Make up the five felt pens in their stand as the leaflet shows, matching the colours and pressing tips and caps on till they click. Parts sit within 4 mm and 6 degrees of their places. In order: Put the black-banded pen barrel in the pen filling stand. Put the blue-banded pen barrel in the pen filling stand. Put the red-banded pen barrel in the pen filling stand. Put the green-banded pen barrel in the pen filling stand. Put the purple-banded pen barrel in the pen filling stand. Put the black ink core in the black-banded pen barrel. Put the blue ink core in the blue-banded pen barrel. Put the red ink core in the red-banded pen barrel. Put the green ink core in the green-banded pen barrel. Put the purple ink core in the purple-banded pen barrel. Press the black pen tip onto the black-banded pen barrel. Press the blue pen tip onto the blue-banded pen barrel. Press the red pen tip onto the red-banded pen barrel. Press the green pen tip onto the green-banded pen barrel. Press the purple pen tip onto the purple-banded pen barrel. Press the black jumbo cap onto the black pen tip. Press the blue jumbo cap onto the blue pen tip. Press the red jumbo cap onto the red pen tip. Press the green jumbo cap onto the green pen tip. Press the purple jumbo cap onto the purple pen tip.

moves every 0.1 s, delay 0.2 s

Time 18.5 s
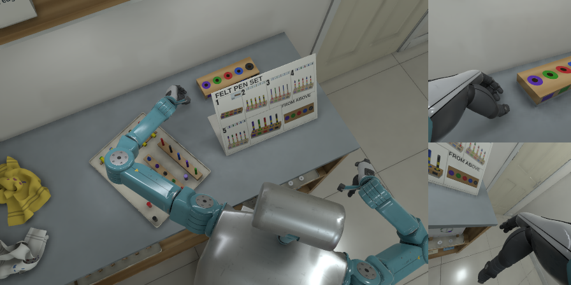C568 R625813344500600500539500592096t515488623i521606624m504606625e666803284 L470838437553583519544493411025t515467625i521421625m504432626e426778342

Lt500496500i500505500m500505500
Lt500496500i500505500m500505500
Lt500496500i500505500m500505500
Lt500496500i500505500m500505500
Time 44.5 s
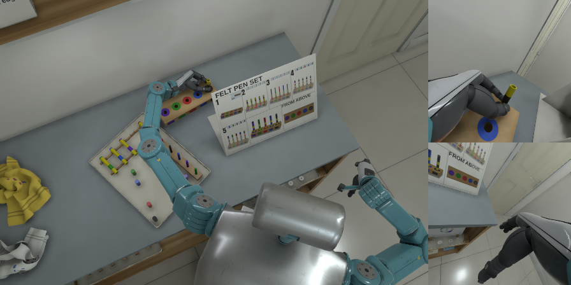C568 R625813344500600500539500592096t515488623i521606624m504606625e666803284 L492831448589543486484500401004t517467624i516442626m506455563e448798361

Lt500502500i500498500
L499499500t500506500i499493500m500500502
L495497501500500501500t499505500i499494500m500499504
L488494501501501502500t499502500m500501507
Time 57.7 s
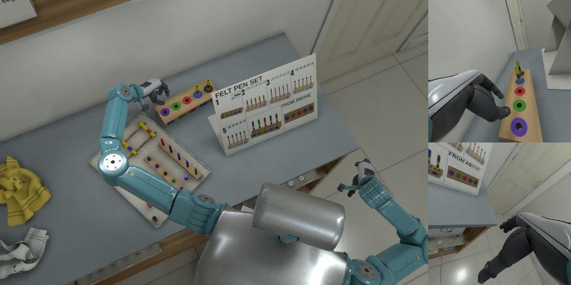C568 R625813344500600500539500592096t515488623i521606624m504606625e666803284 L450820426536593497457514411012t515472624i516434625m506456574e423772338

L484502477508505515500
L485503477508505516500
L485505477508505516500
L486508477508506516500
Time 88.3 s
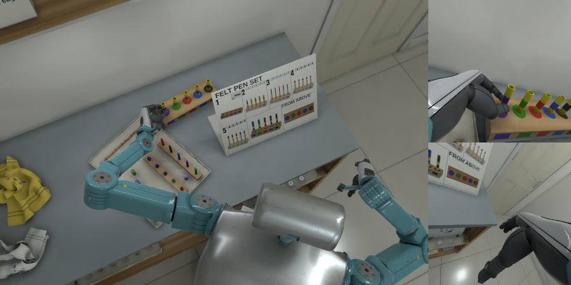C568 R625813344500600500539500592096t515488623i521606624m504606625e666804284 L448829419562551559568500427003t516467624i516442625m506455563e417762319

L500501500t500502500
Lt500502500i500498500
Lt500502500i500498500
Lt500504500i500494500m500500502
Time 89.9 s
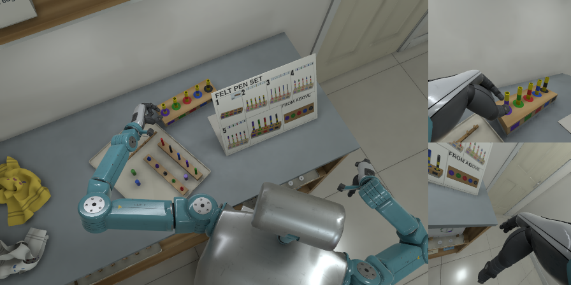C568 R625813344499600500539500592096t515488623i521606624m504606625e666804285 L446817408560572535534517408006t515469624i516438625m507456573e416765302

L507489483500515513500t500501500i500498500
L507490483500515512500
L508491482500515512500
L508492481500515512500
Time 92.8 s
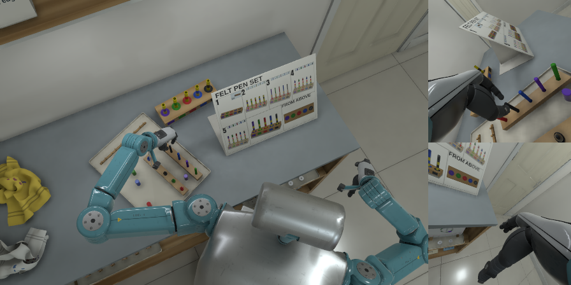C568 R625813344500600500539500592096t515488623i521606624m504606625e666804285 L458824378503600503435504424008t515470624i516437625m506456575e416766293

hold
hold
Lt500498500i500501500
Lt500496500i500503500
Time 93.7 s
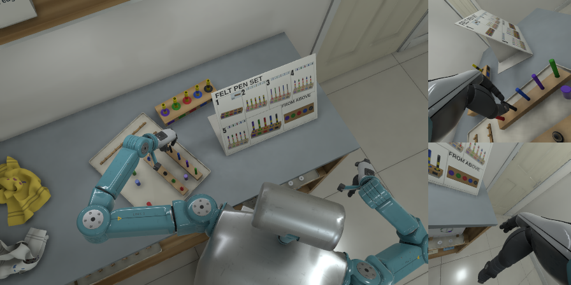C568 R625813344500600500539500592096t515488623i521606624m504606625e666804285 L458826378503600504435504424002t515465624i516440625m506456575e416766294

Lt500499500i500501500
Lt500497499i500503499m500500499
L500501500t500494498i501506498m500500497
L500500500
L500494500t501493498i501506498m500500497
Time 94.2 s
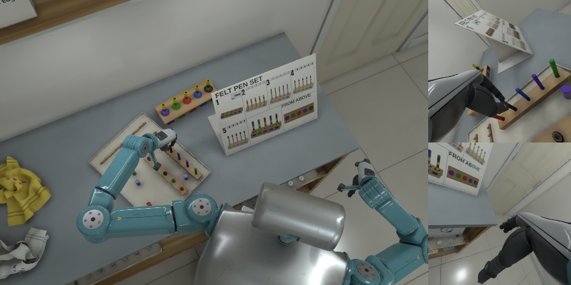C568 R625813344500600500539500592096t515488623i521606624m504606625e666804285 L458826378503600504435504424000t515463624i516442625m506456574e416766294

L500486501m500500497e500502499
L502475504i501506498m500500497e500501503
L505467509m500500497e499499510
L512466522500501500500m500500497
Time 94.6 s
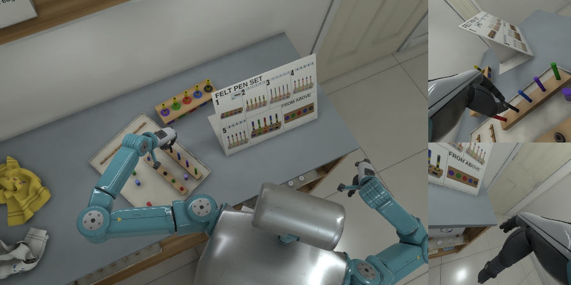C568 R625813344500600500539500592096t515488623i521606624m504606625e666804285 L458822379503600504435504424000t515462624i516443625m507456570e416766293

L519469535500502500500m500500497
L522475543499503500500
L524478545500503500500m500500497
L524480545501502500500
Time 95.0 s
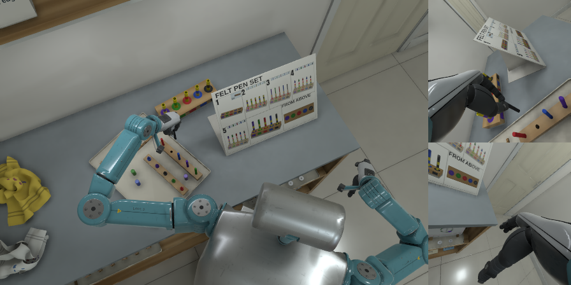C568 R625813344500600500539500592096t515488623i521606624m504606625e666804284 L464808390503600503433504425000t515462624i516443625m507456567e415766304

L524482545501502500500
L524484547500502500500m500499498
L525486547500502500500
L525487547501502500500
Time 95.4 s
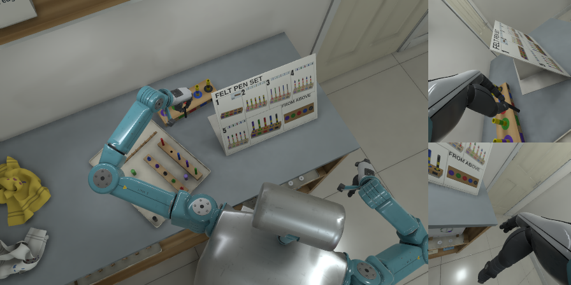C568 R625813344500600500539500592096t515488623i521606624m504606625e666804284 L474800409503600503431504428000t515462624i516443625m507456564e419768328

L525489548501502500500
L525492548501503501500e539502546
L525495548
L522500543502502501500
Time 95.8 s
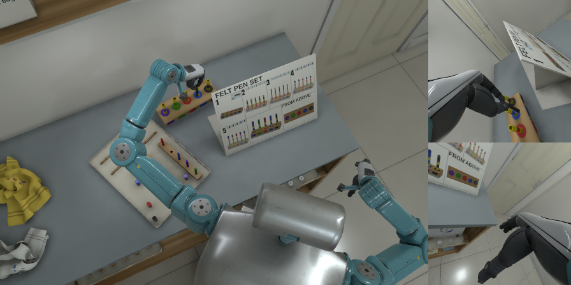C568 R625813344500600500539500592096t515488623i521606624m504606625e666804284 L484795430504600502428504430000t515462624i516443625m507455563e432773352

L518506535
L510509522501501500500
L504508510
L500506503
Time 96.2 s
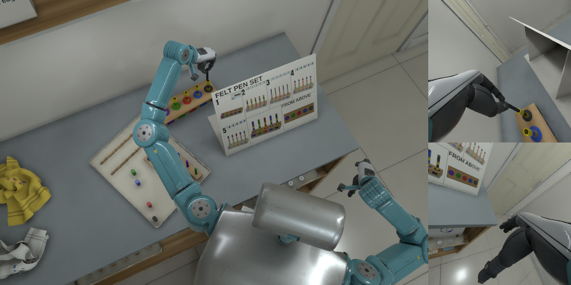C568 R625813344500600500539500592096t515488623i521606624m504606625e666804285 L493795446503600502426504433000t515462624i516443625m507455563e449773367

hold
hold
L500501500501500500500
hold
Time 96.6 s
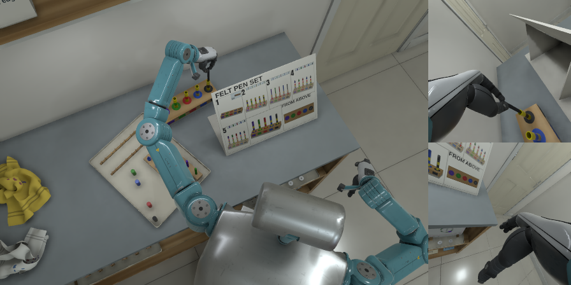C568 R625813344500600500539500592096t515488623i521606624m504606625e666804285 L494797448503600503426504433000t515462624i516443625m507455563e452773369

hold
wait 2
L499501500
L498503500
L499505499
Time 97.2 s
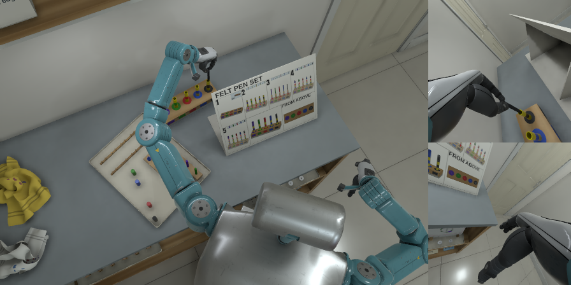C568 R625813344500600500539500592096t515488623i521606624m504606625e666804284 L494798448503600503426505433000t515462624i516443625m507455563e451774368

L500506499
L500506500
L500505500
L500503500
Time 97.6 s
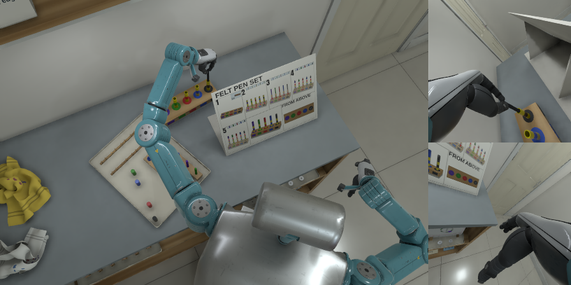C568 R625813344500600500539500592096t515488623i521606624m504606625e666804284 L493800447503600503426505433000t515462624i516443625m507455563e450774368

hold
hold
L500510500
L500520500
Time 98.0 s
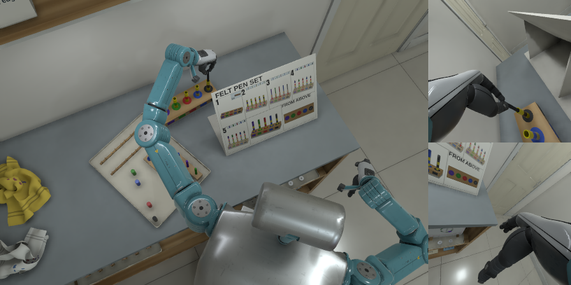C568 R625813344500600500539500592096t515488623i521606624m504606625e666804284 L493801448503600503426505433000t515462624i516443625m507455563e450775368

L500527500
L500528500
L500524500
L500517500t501495499i501505499
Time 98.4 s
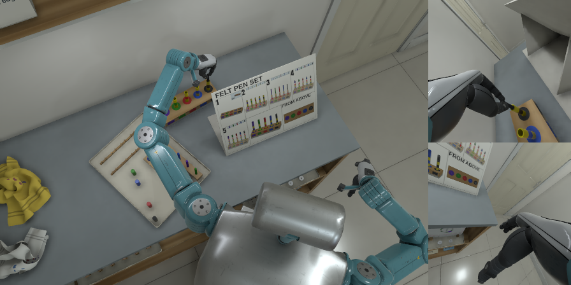C568 R625813344500600500539500592096t515488623i521606624m504606625e666804284 L493810447503600503426505433000t515462624i516443625m507455563e449778367

L500510500t500498500i500502500
Lt500501500i500499500
L500501500t500501500
Lt500502499i500498499
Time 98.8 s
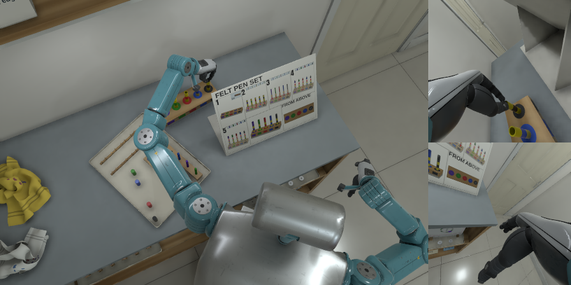C568 R625813344500600500539500592096t515488623i521606624m504606625e666804285 L493816448503600503426505433000t515463625i516442626m507455563e448781366

Lt500503500i499497500
L500499500t500504500i499496500
L500494500t500504500i499498500m500500502
L499488498i500499500m500499504
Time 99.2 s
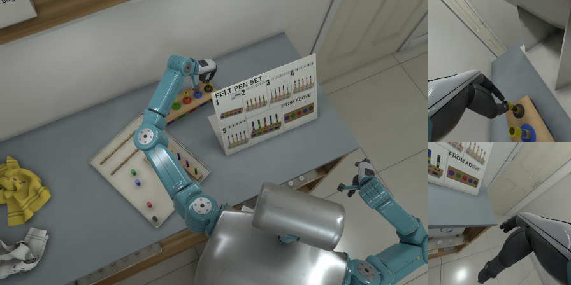C568 R625813344500600500539500592096t515488623i521606624m504606625e666804285 L493816448503600503426505433003t515465624i516440625m507455563e448781366

L496483488500502500500t500502500i500499500m500500505e489491493
L491481475500503500500m499502508
L486484463500504500500m499502506
L483489454500504500500m500500503
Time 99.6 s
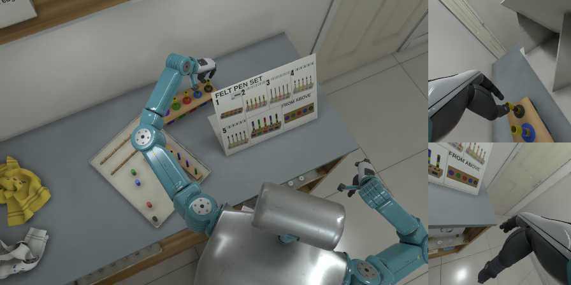C568 R625813344499600500539500592096t515488623i521606624m504606625e666804285 L492811444503600504425505434007t515469624i515438625m507455567e446779365

L482494450499505500500m500500502
L482496449499505499500m500500502
L482499450499505499500m500500502
L482501450499505500500m500500502
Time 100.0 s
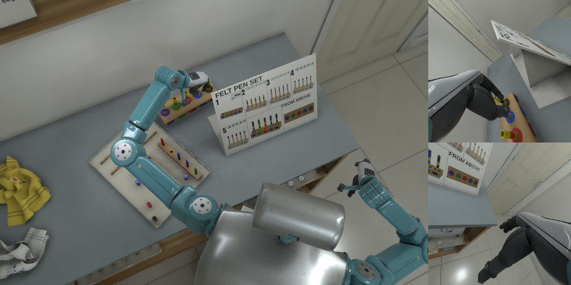C568 R625813344499600500539500592096t515488623i521606624m504606625e666804285 L485806425503600504421505439007t515469624i515437625m506456572e432776351

L482503450499505500500m500500501
L482504449499505500500e482482451
L482506449499505500500e486486450
L482508450499505499500
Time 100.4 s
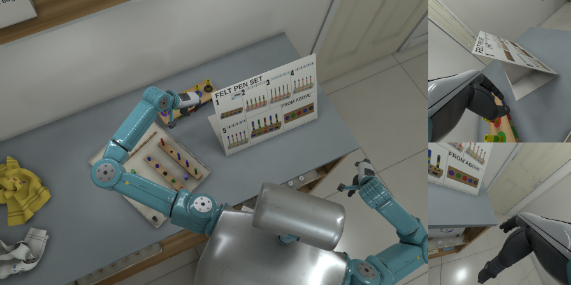C568 R625813344499600500539500592096t515488623i521606624m504606625e666804285 L478807403503600504417505444007t515469624i515437625m506457574e421769332

L482511451499505499500
L482513453499505500500
L485516460499505500500
L489518469499504500500
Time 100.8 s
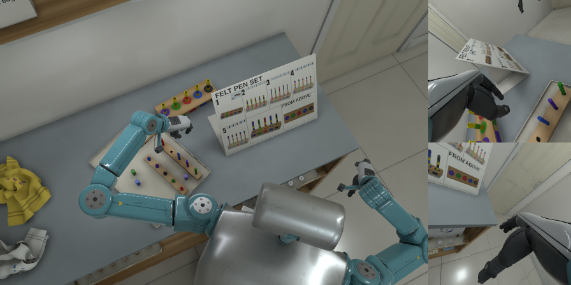C568 R625813344499600500539500592096t515488623i521606624m504606625e666804285 L470811382504600503413505450007t515469624i515437625m506457574e416763310

L493515482
L497510493
L499506498
L500504500
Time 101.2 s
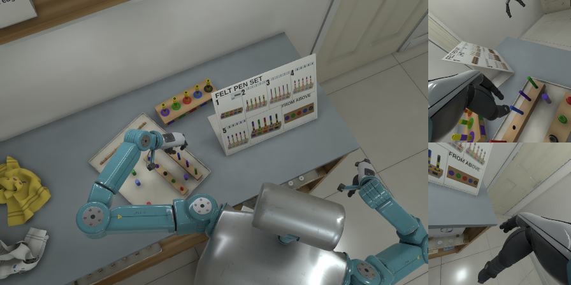C568 R625813344499600500539500592096t515488623i521606624m504606625e666804285 L466817371504600503411505454007t515469624i515437625m506457574e417762296

L500501500500501500500
hold
L500500500500500500500
hold
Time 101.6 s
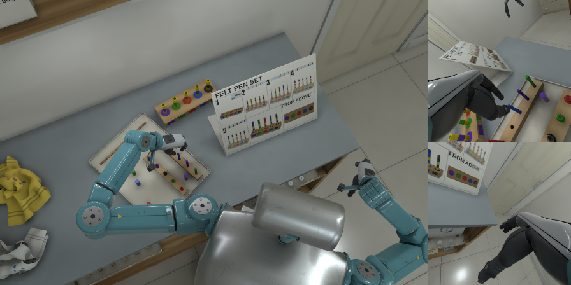C568 R625813344500600500539500592096t515488623i521606624m504606625e666804285 L466819371504600502411505455007t515469624i515437625m506457574e417762296

hold
L500507501
L500514501
L500516501
L500513500
L500509500
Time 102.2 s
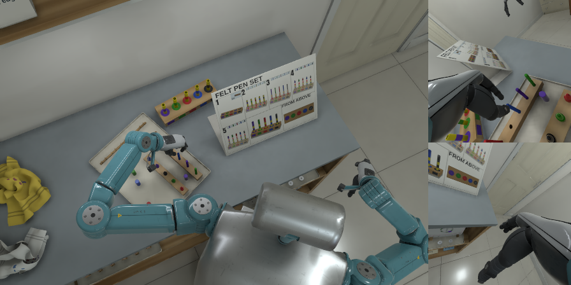C568 R625813344500600500539500592096t515488623i521606624m504606625e666804285 L466822371504600502411505455007t515469624i515437625m506457574e416762297

L500505500
hold
hold
Lt500498500i500501500
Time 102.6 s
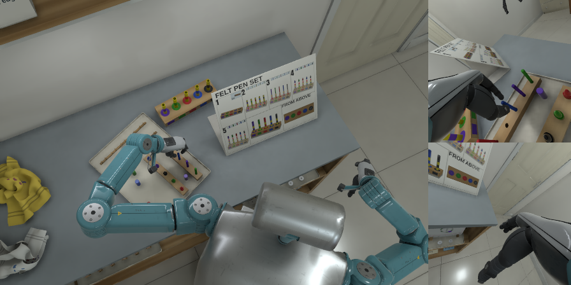C568 R625813344500600500539500592096t515488623i521606624m504606625e666804285 L466826371504600502411505455007t515469624i515437625m506457574e416763297

Lt500495500i500504500
hold
Lt500496500i500504500
Lt500496500i500504500
Lt500496500i501504500
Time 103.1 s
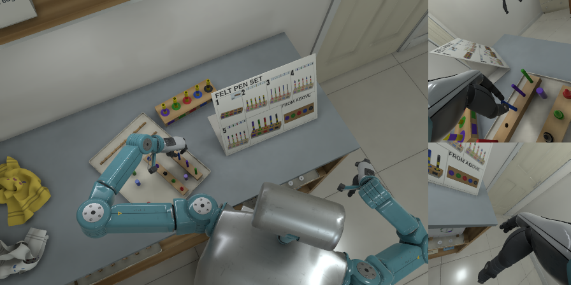C568 R625813344500600500539500592096t515488623i521606624m504606625e666804285 L466826371504600502411504455001t515465624i516440625m506457574e416763297

Lt500496500i501504500
Lt500497499i500503499
Lt501494497i501507497m500500497
Lt501493497
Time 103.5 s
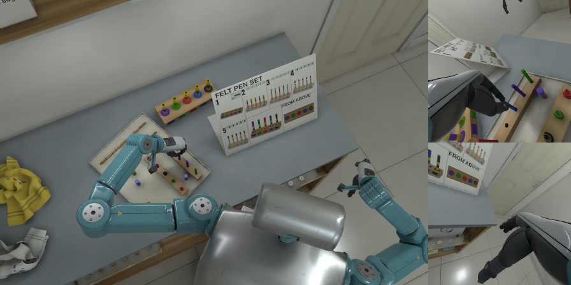C568 R625813344500600500539500592096t515488623i521606624m504606625e666804285 L466826371504600502411505454000t515463625i516442626m506457574e416763297

L500499500t501491497i501508497m500500497
L500494500i501507498m500500497
L500487500m500500497
L501477503m500500497
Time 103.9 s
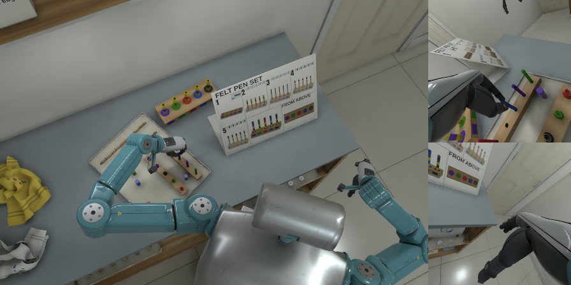C568 R625813344500600500539500592096t515488623i521606624m504606625e666804285 L466825371504600502411504455000t515462624i516444625m506456571e416763297

L502469508
L505467521m500500497
L508469534
L510473543
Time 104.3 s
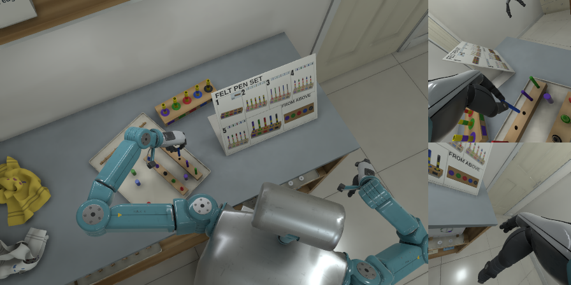C568 R625813344500600500539500592096t515488623i521606624m504606625e666804285 L467814374504600502411504454000t515462624i516443625m506456568e416762297

L511477546m500500497
L512480547
L512482547
L512483548m500499498
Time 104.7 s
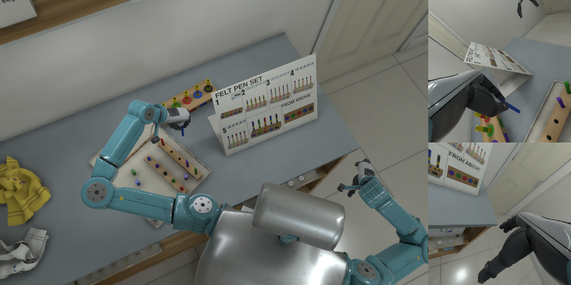C568 R625813344500600500539500592096t515488623i521606624m504606625e666804285 L471803392504600502411504455000t515462624i516443625m507456565e417764316

L512485549
L512487550
L512489550e532510549
L512492551
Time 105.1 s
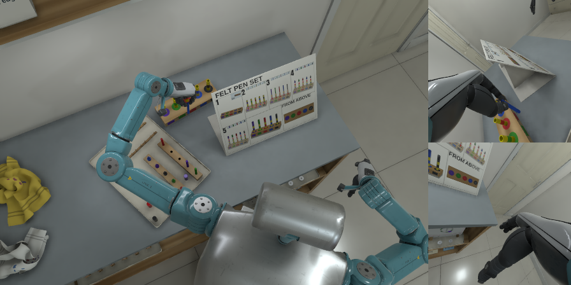C568 R625813344500600500539500592096t515488623i521606624m504606625e666804285 L476796412504600501411505455000t515462624i516443625m507455563e424771339

L512494550
L511502543
L508507533
L503509520
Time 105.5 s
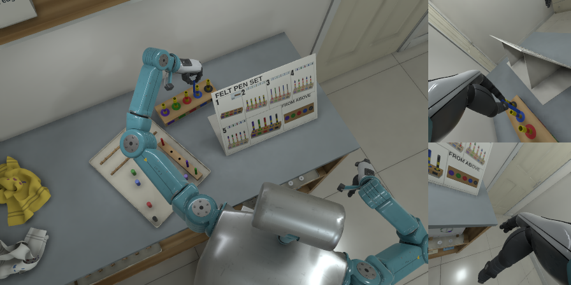C568 R625813344500600500539500592096t515488623i521606624m504606625e666804285 L481794433505600501411505455000t515462624i516443625m507455563e439774359

L500508509
L499505503
L500503500
L500502500
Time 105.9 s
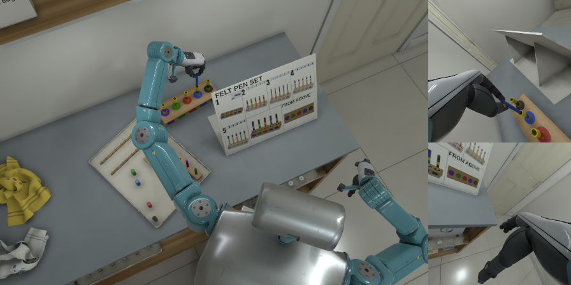C568 R625813344500600500539500592096t515488623i521606624m504606625e666804285 L483797441504600502411505455000t515462624i516443625m507455563e448774366

hold
hold
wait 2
L499500500501500499500
L497502499502500496500
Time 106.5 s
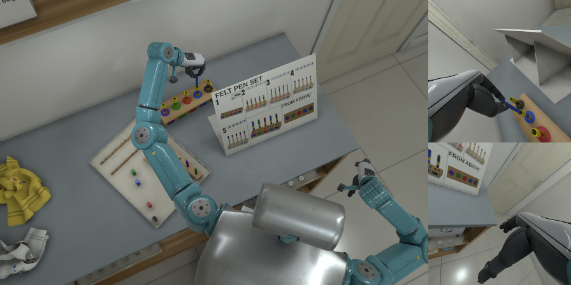C568 R625813344500600500539500592096t515488623i521606624m504606625e666804285 L483798441504600502411504455000t515462624i516443625m507455563e448774366

L497503499502500496500
L498505499
L500505500500500499500
L500506500
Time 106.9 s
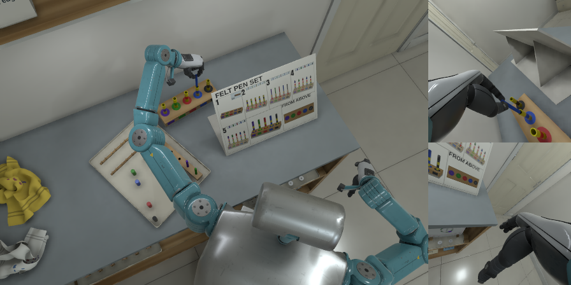C568 R625813344500600500539500592096t515488623i521606624m504606625e666804285 L482798441508600504411509455000t515462624i516443625m507455563e446775365

L500506500
hold
L500501500
hold
